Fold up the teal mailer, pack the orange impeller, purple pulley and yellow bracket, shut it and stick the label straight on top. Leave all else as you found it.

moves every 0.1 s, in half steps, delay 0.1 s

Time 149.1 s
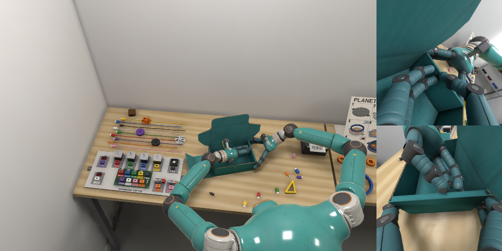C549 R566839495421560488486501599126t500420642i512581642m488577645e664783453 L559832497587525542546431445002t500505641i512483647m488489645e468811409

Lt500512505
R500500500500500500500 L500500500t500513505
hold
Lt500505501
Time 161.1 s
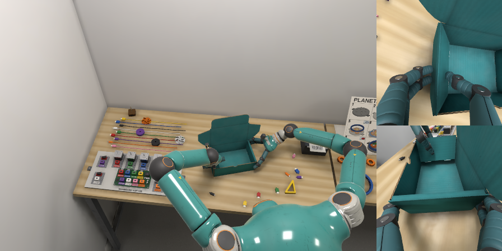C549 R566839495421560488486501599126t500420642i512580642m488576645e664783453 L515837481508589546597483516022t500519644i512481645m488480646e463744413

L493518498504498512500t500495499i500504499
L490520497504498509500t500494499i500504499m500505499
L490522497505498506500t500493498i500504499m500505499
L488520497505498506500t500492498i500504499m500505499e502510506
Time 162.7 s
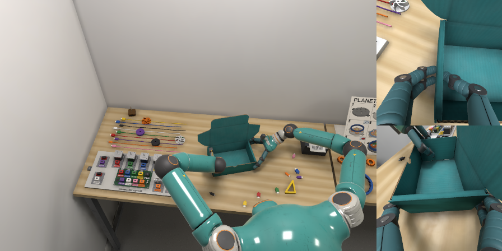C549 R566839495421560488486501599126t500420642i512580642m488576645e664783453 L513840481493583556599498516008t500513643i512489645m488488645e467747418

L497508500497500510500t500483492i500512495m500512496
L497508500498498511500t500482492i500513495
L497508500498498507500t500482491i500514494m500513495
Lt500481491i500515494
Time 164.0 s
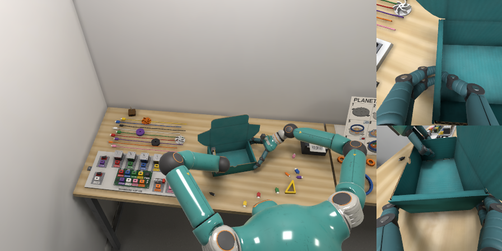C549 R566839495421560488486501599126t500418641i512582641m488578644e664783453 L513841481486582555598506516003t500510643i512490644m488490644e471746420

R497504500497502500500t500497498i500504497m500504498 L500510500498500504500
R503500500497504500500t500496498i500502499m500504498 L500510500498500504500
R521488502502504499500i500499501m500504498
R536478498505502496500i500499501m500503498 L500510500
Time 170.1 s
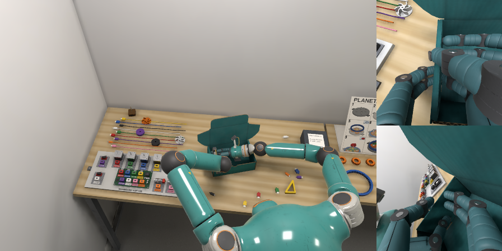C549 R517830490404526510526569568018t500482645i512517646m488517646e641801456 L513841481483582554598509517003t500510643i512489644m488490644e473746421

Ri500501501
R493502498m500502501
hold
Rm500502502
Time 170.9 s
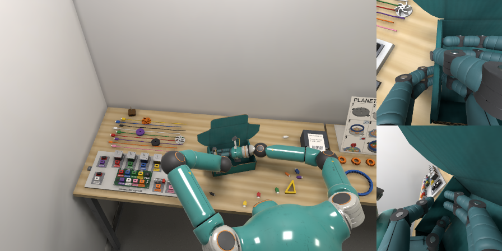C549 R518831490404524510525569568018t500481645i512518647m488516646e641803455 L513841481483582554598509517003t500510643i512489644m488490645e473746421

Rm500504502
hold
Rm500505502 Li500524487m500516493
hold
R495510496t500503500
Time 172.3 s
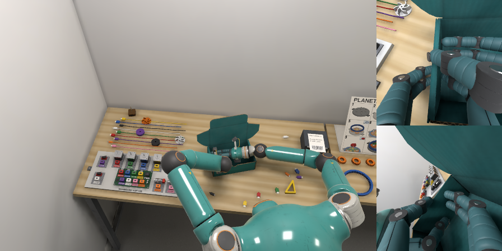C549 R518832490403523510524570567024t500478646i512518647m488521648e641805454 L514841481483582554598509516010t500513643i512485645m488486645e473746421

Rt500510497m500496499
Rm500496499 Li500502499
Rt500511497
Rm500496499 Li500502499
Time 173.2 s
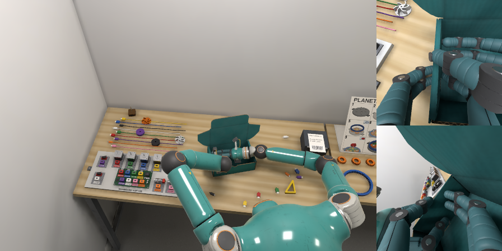C549 R518832490403520510522571567021t500480646i512518647m488518647e641809452 L514841481483583554598509516010t500513643i512486645m488486645e473746421

R496522498498500501500
Rm500494499 Lm500501499
Rt500505498 Li500502499
Rt500504498
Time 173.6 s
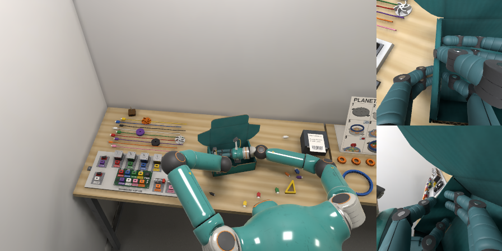C549 R518832490402517510519571568015t500486644i512518647m488519646e640812451 L514841481483583554598509516009t500513643i512486645m488487645e473746421

Rt500503499
Rt500502499m500494499
Rt500501500 L500500503
Rt500501500 Lm500501500
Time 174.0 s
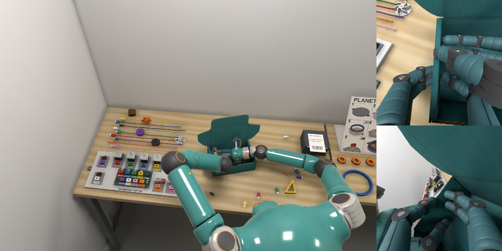C549 R518832491402517510519571568016t500486644i512518647m488519646e640812451 L514841481483583554598509516010t500513643i512486645m488487644e473746421

R496516495498500494500t500498500i500501499m500495499 Lt500500502i500497501m500496502
R499504496499500488500t500497501m500496500 Lm500495502
R499492498501498484500t500497500i500501500 Lt500499502i500497502
R497486500502498486500m500501500 Lt500501500i500501500m500501500
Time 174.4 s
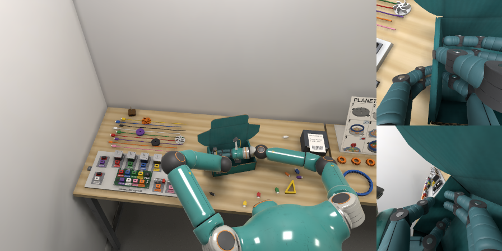C549 R518832490403521510522571567017t500483645i512518646m488515646e641808453 L514841481484583554598509516013t500514645i512484646m488484646e473746421

R500490500503500490500t500498500m500504500 Lt500496498i500506498m500506499
R502500499t500498501m500504501 Lt500491495i500511496m500510497
R500504500 Lt500489495
Lt500490496i500508498m500507498
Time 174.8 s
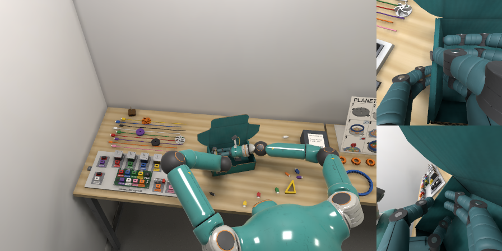C549 R518830490404528510527568568021t500480645i512519647m488518646e641798457 L513841481483582554598509516007t500511644i512487645m488488645e473746421

Rm500501500
Lt500492497i500506498
Lt500491497i500507498
Lt500491496
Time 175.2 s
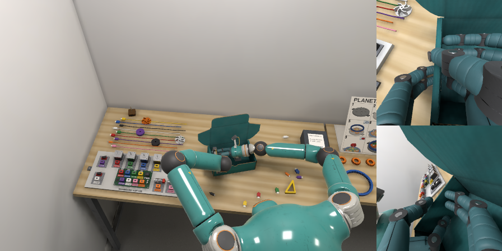C549 R518830490404528510527568568022t500480646i512519647m488519647e641798457 L513841481483582554598509516005t500510644i512488645m488488645e473746421

Lm500506498
R499506498 L499504498
Lt500491496i500508497
hold
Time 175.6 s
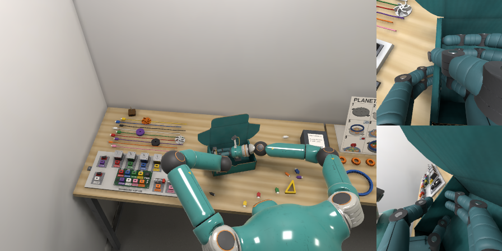C549 R518831490404528510527568568023t500480646i512519647m488519647e641799457 L513841481483583554598509516005t500510644i512488645m488488645e473746421

hold
R503504500
R504508499
R503514500
R500516500
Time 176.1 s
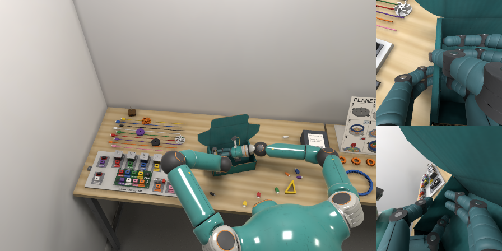C549 R518831490404527510527568568024t500478646i512519647m488519647e641800456 L513841481483583554598509516005t500510644i512488645m488489645e473746421

R502516499
R502516499t500504499
R500518497
R500520497t500507498
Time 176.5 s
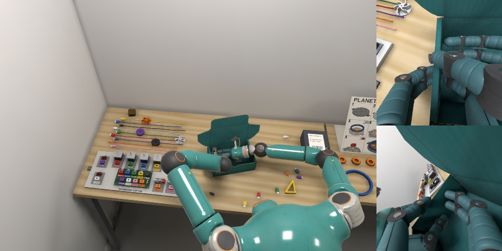C549 R518832490404527510526568568027t500475646i512519647m488519647e641802456 L513841481483583554598509516005t500510644i512488645m488488645e473746421

Rt500508498
Rt500510498
hold
Rt500512497 Lt500490496i500509497m500505499
Rt500513497
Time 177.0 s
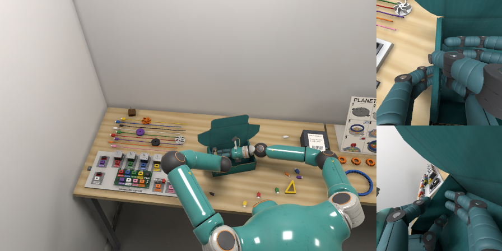C549 R518833490404526510526569568027t500475646i512519647m488519647e641802455 L513841481483583554598509516005t500510644i512488646m488488646e473746421

hold
Rt500514496
Rt500514496 Lt500489495i500510496m500507498
Rt500515496
Rt500515496 L501502502500500503500
R502522499t500515495 L501504502499500506500
R503524500t500515495 L501506502499500508500
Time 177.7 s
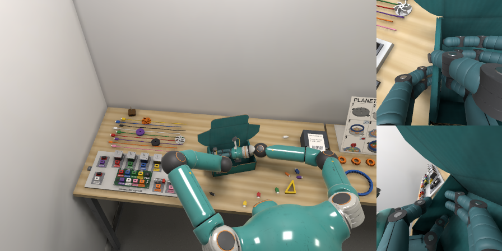C549 R518832490404526510526569568025t500477646i512519647m488519647e641802455 L513841481482582554598511516004t500509644i512487646m488488646e474746422

R503526500t500515495 L501510502498500507500
Rt500516495 L500508500498500504500
L498508501
hold
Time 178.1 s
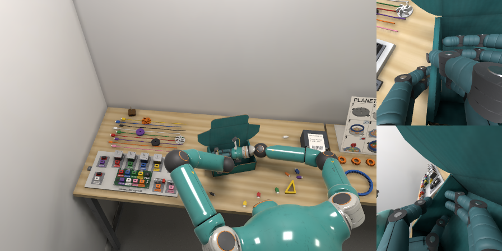C549 R518833490404526510526569568024t500478646i512519647m488519647e641803455 L513842481478582553597515517005t500509644i512487646m488488646e476747423

Rt500517494
hold
hold
Rt500517494
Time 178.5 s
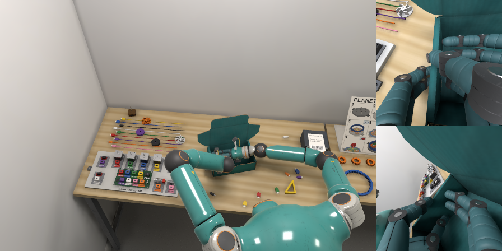C549 R518833490404526510526569568023t500479645i512519647m488519647e641803455 L513842481478582553597515517005t500510645i512487646m488488646e476747423

Lt500492497i500509497m500504499
L500506500t500497499i500503499m500502500
R501524502t500517494 Lt500501500i500499500m500499500
Lt500502500i500498500m500498500
Lt500503500i500497500m500497500
Rt500517494 Lt500504500i500496500m500496500
Lt500511500i500490500m500491500
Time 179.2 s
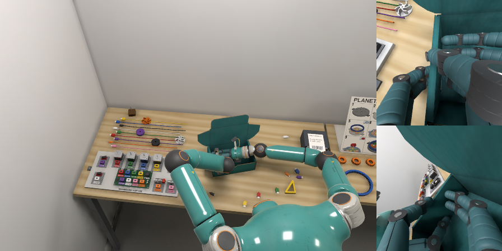C549 R518833490404526510525569568023t500479645i512519647m488519647e641803455 L514842481479582553598515516011t500513645i512484646m488485647e476747423

Rt500518494 Li500493501
Lt500508501i500496501
Lt500504501
hold
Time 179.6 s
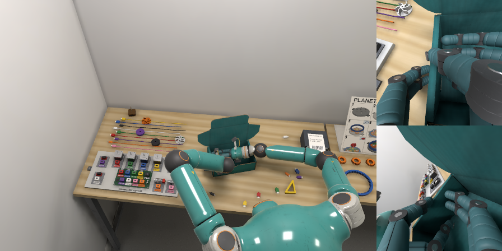C549 R518832490404526510525569568022t500480645i512519647m488519647e641803455 L514842481479582553598515516029t500523646i512477647m488477647e476747423

L500500503
L500498500500500497500t500501500
Rt500517495 L497484490508500481500
L495470476513500465500
L495454466510500460500e416480436
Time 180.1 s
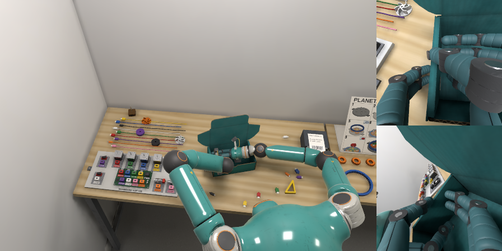C549 R518832490404526510525569568022t500480645i512519647m488519647e641803455 L514841480483582555598509517029t500524646i512477647m488477647e472746421

L498442464504502462500t500503500i500497500m500497500e430468430
L500434467499502468500
Rt500516494 L499434476493502475500
L497444490486504478500m500499500
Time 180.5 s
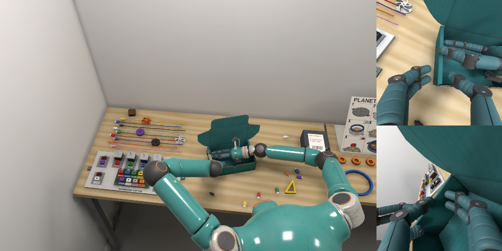C549 R518832490404526510525569568022t500480646i512519647m488519647e641803455 L514826471508581559596479516034t500526646i512475647m488475647e455739403

L497452502483506480500
L498470507489504488500e500470480
hold
Rt500515494
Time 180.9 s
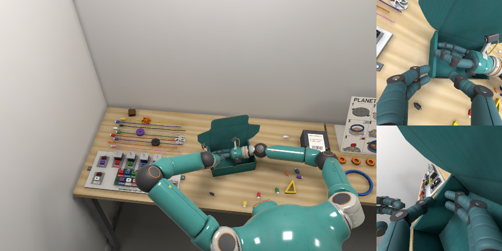C549 R518832490404526510525569568022t500480646i512519647m488519647e641803456 L514818470519584551594469515035t500527646i512474647m488475647e454733398

hold
hold
hold
L499502506
L498502507
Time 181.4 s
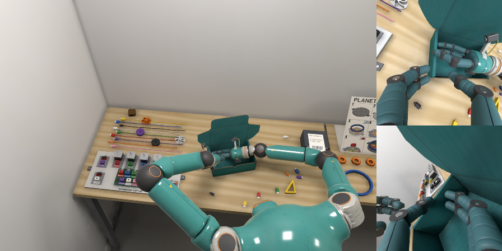C549 R518832490404526510525569568022t500480645i512519647m488519647e641803456 L514818470519584551594469515035t500527646i512474647m488475647e454733398

Rt500515494
hold
hold
R501514502
R502502499
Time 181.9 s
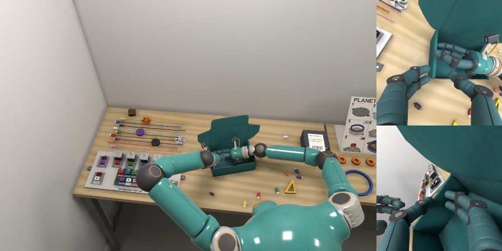C549 R518832490404526510525569568022t500480645i512519647m488519647e641802456 L514818471519584551594469515035t500527646i512474647m488475647e454733398

R507500502t500514495
R514500505t500511496
R515500504t500506498
R514500502t500503499
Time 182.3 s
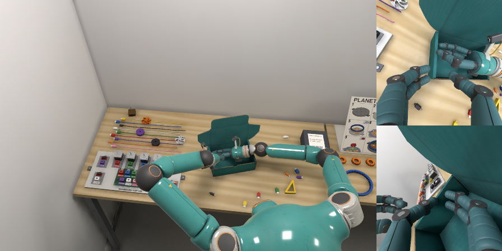C549 R519831490404527510527568568013t500489642i512519647m488519647e643799457 L514818471519584551594469515035t500527646i512474647m488475647e454733398

R508502501t500499500 L500502500
R503502500t500497501
Rt500495502
Rt500492503
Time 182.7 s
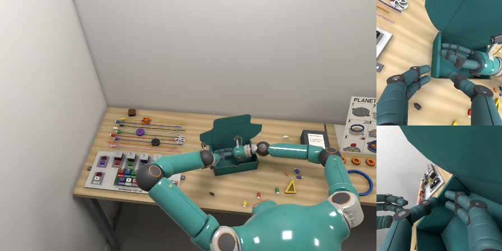C549 R521831490404528510527568568014t500488643i512519647m488519647e644799457 L514818471519584551594469515035t500527646i512474647m488475647e454733398

R504498502499500498500t500489503i500503500m500503500 L494502499498502501500t500504500i500496500m500496500
R522482509501500492500t500483502i500511500m500511500 L463504491494512505500t500512500i500488500m500488500
R545464513504500485500t500494501i500503500m500503500 L428502484488522511500t500514500i500486500m500486500
R568456511509496476500t500490500i500509500m500509500 L404502480485530516500
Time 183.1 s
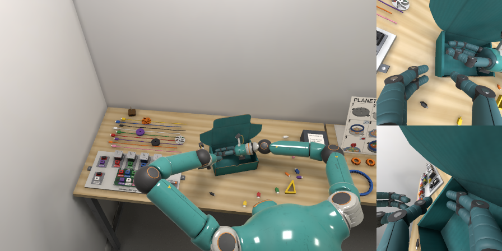C549 R526826492406533511531565569035t500474646i512525647m488526647e648790459 L506818469519587546596474509053t500536646i512466647m488466647e451732393

R584460502515492471500t500490500i500510500m500510500 L398504477483534518500
R593460490520488470500 L396504476482536516500
R593464477519488473500t500498500i500502500m500502500 L398502474482536516500e475516467
R592470473512494473500t500494500i500506500m500506500 L399502476483536518500e481510474
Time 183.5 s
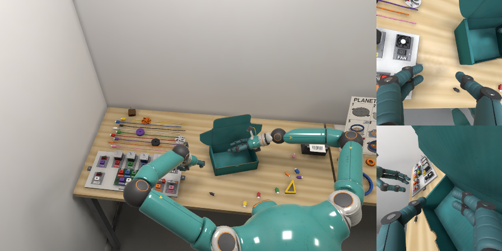C549 R545817490414550510538548579051t500465646i512534647m488534647e661766456 L483818463518594529598485486064t500541646i512460647m488460647e443736383

R594478472503502475500 L398502477483536518500e486510481
R597492472493514475500e548412454 L396506476483534518500e489512488
R598496474486526475500 L398502477485534516500e491508492
R598500474482532476500 L398504477483534518500
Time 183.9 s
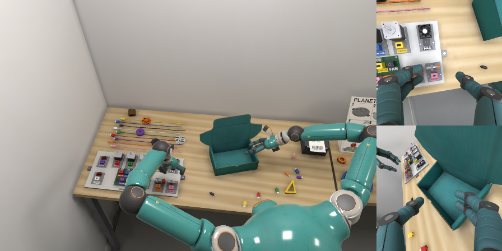C549 R567815484426566516553542573060t500461646i512538647m488538647e672747445 L460818457512598514593494463064t500541646i512460647m488460647e441738379

R598504474480532477500 L400502478483534518500
R598506474479532478500 L408502482485532516500
R598504474480534477500 L422502484488528514500
R598502474480534477500 L454502489493516510500
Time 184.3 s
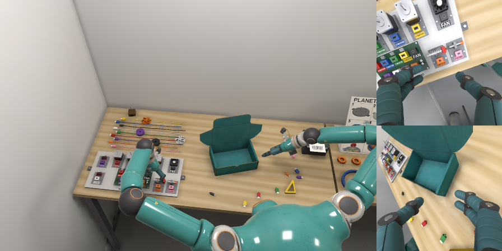C549 R589815478443579522576541551061t500461646i512538647m488538647e683740433 L440819452502600501582499442064t500541646i512460647m488460647e440741380

R596502475480532477500
R596504475479532476500
R596504475478532477500 L501500502500500500500
R596504475479532478500
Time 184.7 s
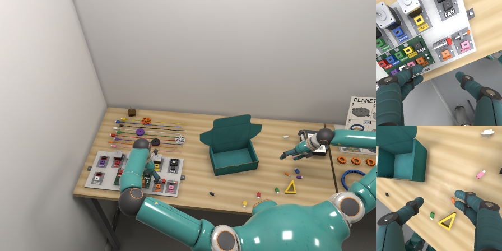C549 R611816472462590520591533524061t500461646i512538647m488538647e692742420 L438819451500600500581500441064t500541646i512460647m488460647e440741380

R596504475480534477500
R596504475480534477500
R596504475480532477500
R595504476480532477500
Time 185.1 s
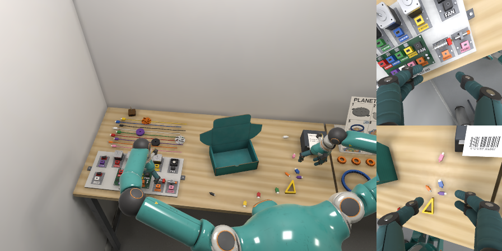C549 R632817466481597513598519495061t500461646i512538647m488538647e698746410 L438819451500600500581500441064t500541646i512460647m488460647e440741380

R593504477480532477500
R589504478482530479500
R578504481484526482500
R547502489489516488500
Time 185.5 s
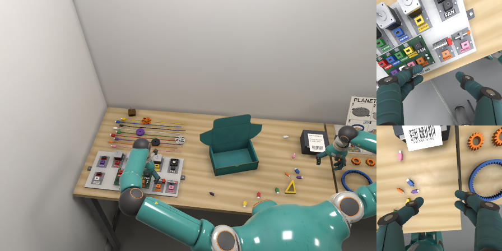C549 R650818461496600503596505474061t500461646i512538647m488538647e700748405 L438819451500600500581500441064t500541646i512460647m488460647e440741380

R516500498
hold
hold
hold
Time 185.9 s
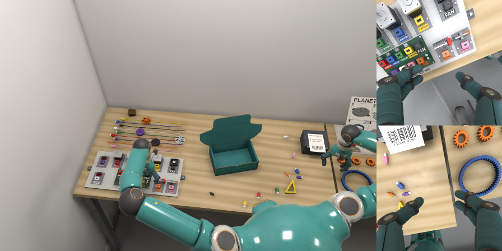C549 R654818460500600500595500469061t500461646i512538647m488538647e701748403 L438819451500600500581500441064t500541646i512460647m488460647e440741380

hold
L502500499
R497498500 L502498499
hold
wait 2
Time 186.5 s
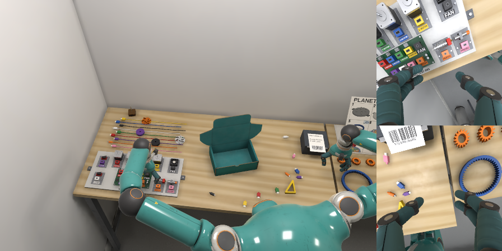C549 R654818460500600500595500469061t500461646i512538647m488538647e701748404 L438819451500600500581500441064t500541646i512460647m488460647e440741380

B500501499
B502503497
R500500500 B503507494
B505511492
B507514489
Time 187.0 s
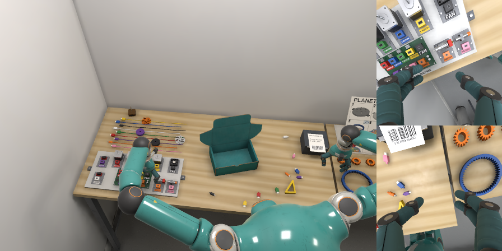C549 R653818459500600500595500468061t500461646i512538647m488538647e699748402 L437818454500600500580500440064t500541646i512460647m488460647e438741382

L497502500 B509518485
B510521482
B511524480
B512526478
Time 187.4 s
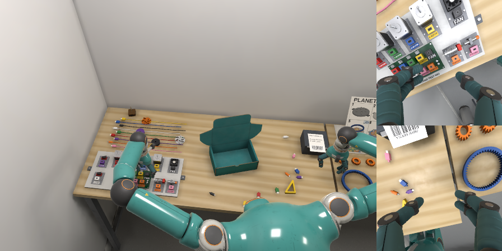C549 R648818457500600500593500463061t500461646i512538647m488538647e691748397 L432819463500600500576500436064t500541646i512460647m488460647e429741391

B514529476
B515531475
B516533473
B517534471
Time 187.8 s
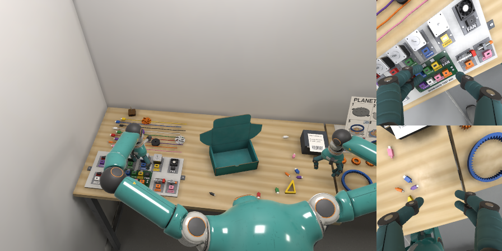C549 R641818454500600500590500456061t500461646i512538647m488538647e679748391 L426819476500600500571500430064t500541646i512460647m488460647e418741405

B518536470
B519537469
B519538469
B519538468
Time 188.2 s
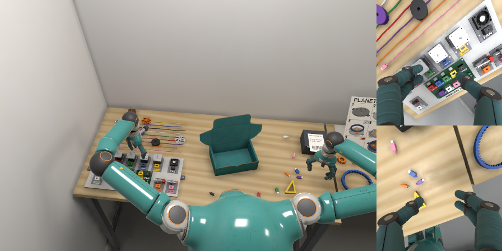C549 R633818451500600500585500448061t500461646i512538647m488538647e665748385 L421819494500600500564500423064t500541646i512460647m488460647e406741424

B518537468
B518537469
B518536470
B518535471
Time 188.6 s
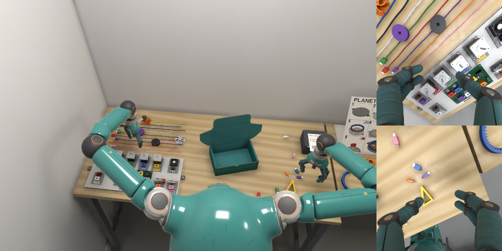C549 R625818449500600500580500441061t500461646i512538647m488538647e653748381 L417819509500600500558500418064t500541646i512460647m488460647e398741439

B517534472
B516533473
B514530474
B513528477
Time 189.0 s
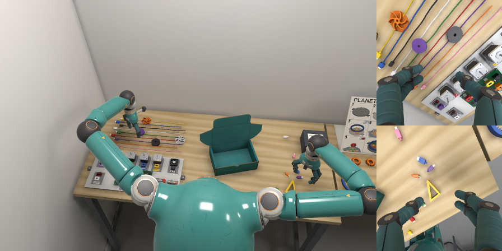C549 R615818448500600500574500433061t500461646i512538647m488538647e635748377 L414819528500600500549500413064t500541646i512460647m488460647e387741462

B512525479
B511522481
B509519484
B508516487
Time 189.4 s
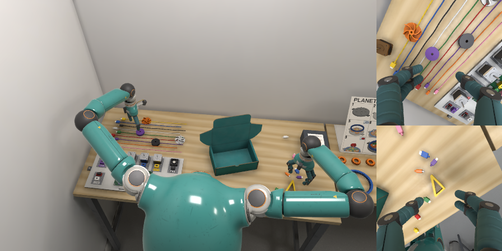C549 R610818448500600500570500429061t500461646i512538647m488538647e625748375 L414819539500600500544500410064t500541646i512460647m488460647e383741474

B506513490
B504509493
B502505495
hold
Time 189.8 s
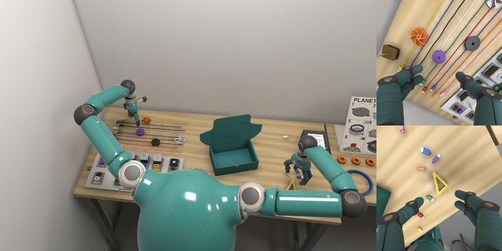C549 R607818447500600500569500427061t500461646i512538647m488538647e621748375 L414819544500600500542500409064t500541646i512460647m488460647e381741480

hold
hold
hold
R500502500 L500504500
